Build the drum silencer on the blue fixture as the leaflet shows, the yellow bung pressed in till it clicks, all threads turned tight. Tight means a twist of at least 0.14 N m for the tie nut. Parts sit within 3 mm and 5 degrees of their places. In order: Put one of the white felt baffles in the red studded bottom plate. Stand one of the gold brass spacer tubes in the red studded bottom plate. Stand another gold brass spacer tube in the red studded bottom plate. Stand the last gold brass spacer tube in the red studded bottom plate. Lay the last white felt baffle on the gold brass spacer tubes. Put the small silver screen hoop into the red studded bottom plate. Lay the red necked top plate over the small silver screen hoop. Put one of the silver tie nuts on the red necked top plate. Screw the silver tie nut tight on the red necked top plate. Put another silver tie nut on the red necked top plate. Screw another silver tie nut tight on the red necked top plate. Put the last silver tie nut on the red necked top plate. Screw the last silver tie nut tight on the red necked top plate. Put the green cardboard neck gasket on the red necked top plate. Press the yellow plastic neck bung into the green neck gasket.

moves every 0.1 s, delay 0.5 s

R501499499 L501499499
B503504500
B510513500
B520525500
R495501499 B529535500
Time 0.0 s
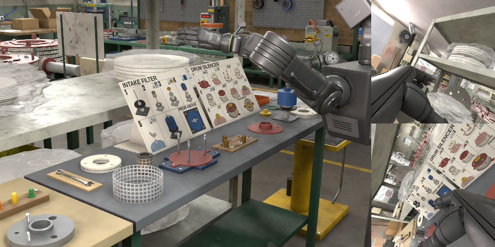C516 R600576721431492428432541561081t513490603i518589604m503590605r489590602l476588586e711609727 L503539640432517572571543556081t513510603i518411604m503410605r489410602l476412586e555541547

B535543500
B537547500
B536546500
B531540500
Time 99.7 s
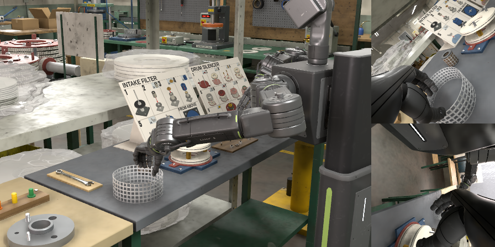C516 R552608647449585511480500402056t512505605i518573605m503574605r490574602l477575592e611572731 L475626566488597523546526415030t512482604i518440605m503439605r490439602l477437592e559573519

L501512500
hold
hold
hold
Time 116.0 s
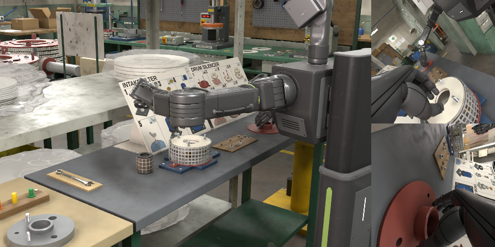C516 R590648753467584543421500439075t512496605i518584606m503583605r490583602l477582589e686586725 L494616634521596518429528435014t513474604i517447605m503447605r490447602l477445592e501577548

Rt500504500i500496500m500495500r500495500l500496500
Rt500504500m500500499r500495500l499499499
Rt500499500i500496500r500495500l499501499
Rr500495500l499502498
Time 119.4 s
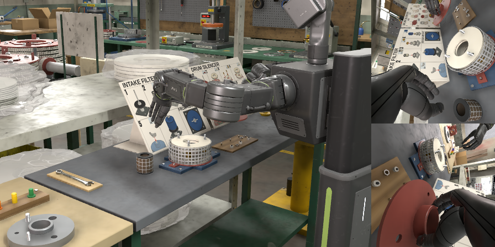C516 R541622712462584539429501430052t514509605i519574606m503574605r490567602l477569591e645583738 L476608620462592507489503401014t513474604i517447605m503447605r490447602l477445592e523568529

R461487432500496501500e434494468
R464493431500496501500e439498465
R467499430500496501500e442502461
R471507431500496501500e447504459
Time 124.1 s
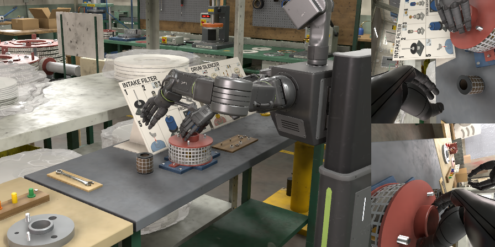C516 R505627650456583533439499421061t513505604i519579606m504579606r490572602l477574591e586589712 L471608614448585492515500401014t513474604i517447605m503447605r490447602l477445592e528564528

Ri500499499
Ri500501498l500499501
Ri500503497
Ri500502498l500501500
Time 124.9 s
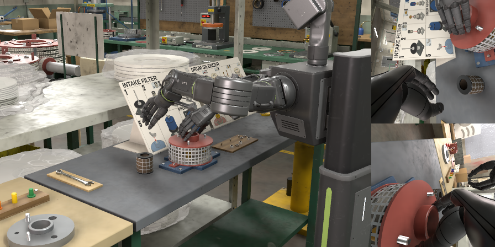C516 R505628650456583533439499421072t513497604i518580607m504581605r489582602l477581589e586589712 L471608614448585492515500401014t513474604i517447605m503447605r490447602l477445592e528564528

R501450499e497467500
R501451500e498460499
R502458500e500460500
R502472500e501469500
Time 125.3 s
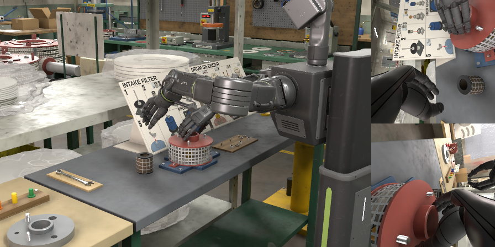C516 R505627650456583533439499421073t513497604i518582605m504581605r489582602l477582589e586588712 L471608614448585492515500401014t513474604i517447605m503447605r490447602l477445592e528564528

R502484500
hold
hold
hold
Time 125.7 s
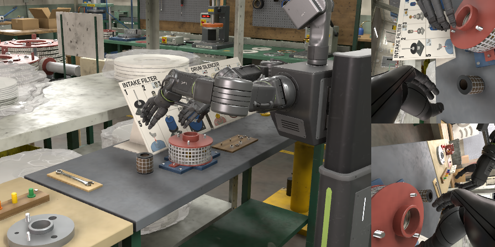C516 R505614650456583533439499421073t513497604i518582605m504581605r489582602l477582589e585580712 L471608614448585492515500401014t513474604i517447605m503447605r490447602l477445592e528564528

hold
B500499503
B499495510
B499490522
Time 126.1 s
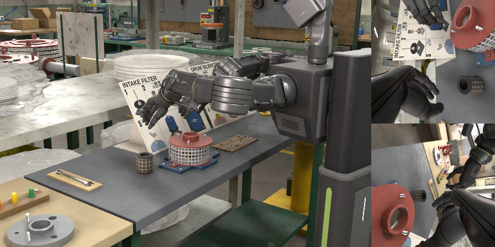C516 R505607650456583533439499421073t513497604i518582605m504581605r489582602l477582589e585572712 L471608614448585492515500401014t513474604i517447605m503447605r490447602l477445592e528563528

B498484534
B498479546
B497474556
B497470565
B497467571
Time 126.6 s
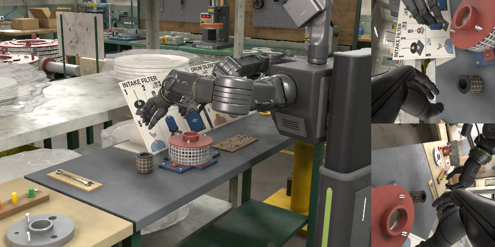C516 R505607649456583533439499420073t513497604i518582605m504581605r489582602l477582589e585572712 L471608613448585492516500401014t513474604i517447605m503447605r490447602l477445592e530563527

B497465577
B497463581
B497462583
B498462582
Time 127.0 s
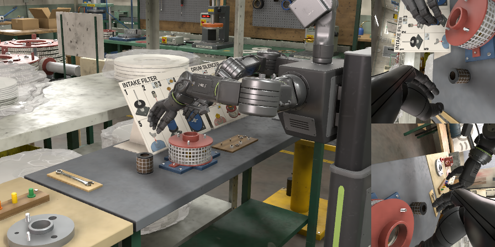C516 R509607640452583527450499414073t513497604i518582605m504581605r489582602l477582589e580572712 L480608600450585485528500404014t513474604i517447605m503447605r490447602l477445592e548563522

B498463580
B497465577
B497467571
B497471563
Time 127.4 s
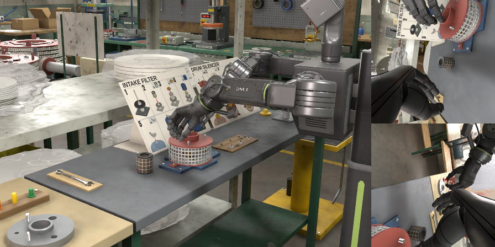C516 R518607625447583516469499405073t513497604i518582605m504581605r489582602l477582589e572572711 L498608580454585475548500412014t513474604i517447605m503447605r490447602l477445592e581563519

B498475554
B498480544
B498485533
B498490521
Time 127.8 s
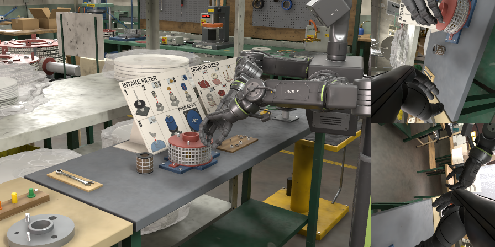C516 R528607614445583505489499401073t513497604i518582605m504581605r489582602l477582589e563572708 L518608565460585466564500424014t513474604i517447605m503447605r490447602l477445592e616563523

B499496510
hold
hold
hold
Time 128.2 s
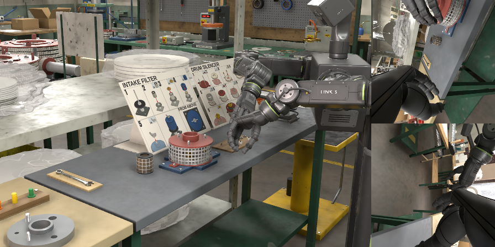C516 R540607605445583494508499400073t513497604i518582605m504581605r489582602l477582589e557572705 L539608556467585459578500437014t513474604i517447605m503447605r490447602l477445592e639563531

hold
hold
hold
hold
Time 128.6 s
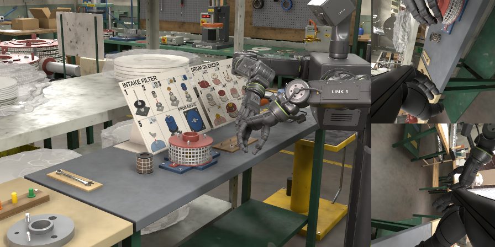C516 R543607603445583492512499401073t513497604i518582605m504581605r489582602l477582589e556572704 L544608554469585458580500440014t513474604i517447605m503447605r490447602l477445592e645563533

hold
Lt500504501i500495502m500503498
Lt500515503i499483503m501512488r500509494l501504499
Lt500527501i497472500m501515474r501519479l505516489
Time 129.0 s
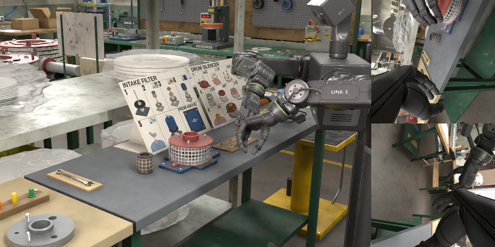C516 R543607603445583492512499401073t513497604i518582605m504581605r489582602l477582589e556572704 L544608554469585458580500440014t513474604i517447605m503447605r490447602l477445592e645563533

Lt500530498i496471497m501511466r502519462l506521475
Lt500522496r501508464l504516467
Lm501501488r500499478l501505472
Lm501501495r500499494l500501486
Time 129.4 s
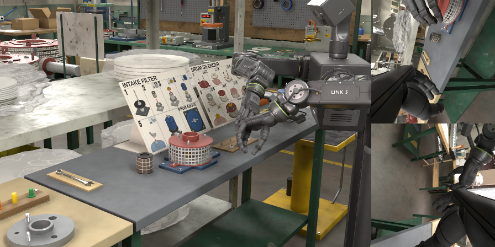C516 R543607603445583492512499401073t513497604i518582605m504581605r489582602l477582589e556572704 L544608554469585458580500440016t513475604i517446606m503448604r490447602l477445592e645563533

Lm500500496r500500498l500500496
Lm500499497r500500498l500500498
Lm500499498
hold
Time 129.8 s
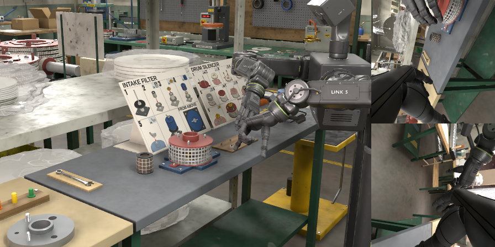C516 R543607603445583492512499401073t513497604i518582605m504581605r489582602l477582589e556572704 L544608554469585458580500440055t512506605i514414605m504464569r492468564l482467567e645563533

Ll500500499
hold
hold
hold
hold
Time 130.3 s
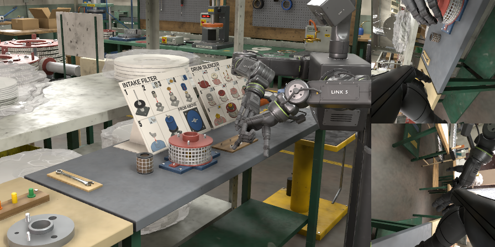C516 R543607603445583492512499401073t513497604i518582605m504581605r489582602l477582589e556572704 L544608554469585458580500440061t512511603i513411604m505463563r491467556l482468551e645563533

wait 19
R498496512500501500500 L494499510501500500500t500494501i499505501
R494492524500502500500 L486499521503500500500t500490499i499511497
R489487541500504500500 L476500536506500500500t500487494i499515490
R486484553500505500500 L469500549507500500500t500486487i500513487
R485481563500506500500 L466501558509500500500t500489488i501510490
R486480568501507500500 L467502564509500500500t501489493i502510496
R488480571501507500500 L470502567510500499500t501490497i501510499
R489481572501508500500e519490563 L474503570509500499500t501490499i500505500
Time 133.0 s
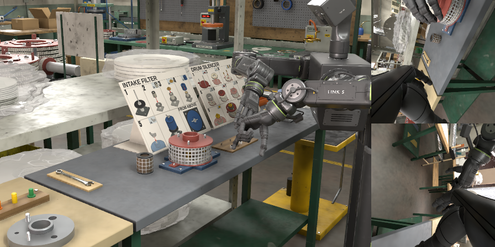C516 R542606607445583493511499401073t513497604i518582605m504581605r489582602l477582589e556572706 L542608557469586459580501440048t512502603i512421603m505463563r491467556l482468551e643563532

R490482573501508500500e523491561 L478504571509500498500t500498500i500504500
R491484574501509499500e527494560 L482506573509500498500
R491485574501509499500e531496559 L486507574509500497500t500501500
R491488574501509499500e535499557 L490508575508500497500t500497500i500501500e429527531
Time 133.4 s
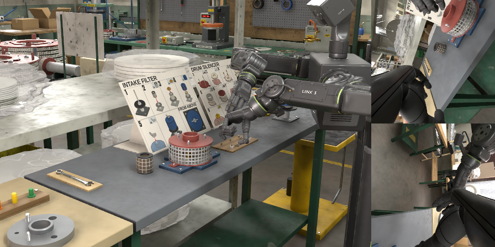C516 R537601625445583496505499400073t513497604i518582605m504581605r489582602l477582589e557570722 L531609574470589467580505440025t513487591i514437592m505463563r491467556l482468551e624569528

R491491575501509499500e538502555 L495508575508500496500t501496500e431523538
R490494575501510499500e541504552 L499509575508500496500t501497499i501505499m500500499r500500499l501499499e437513540
R490498575501510499500 L504510575508500495500t500499500i500501500m500501500r500499500e441504543
R490501574501510500500 L508511574507501495500t500497499i500504499e445494546
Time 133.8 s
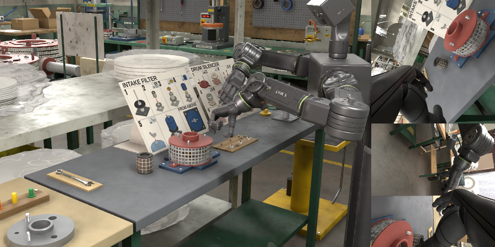C516 R533596647445583501497499400073t513497604i518582605m504581605r489582602l477582589e563567741 L524611595472593476581509441018t514483591i514442592m505463563r491467556l482468551e600578530

R490504572500510500500 L512511574507501494500t500500501i500498500m500500501e449484546
R491505567500509500500 L515512572506501494500e452477551
R493505556500508499500 L520514571506500494500t500501500m500499500e456474553
R496504543501506499500 L523516568505500494500r500501500
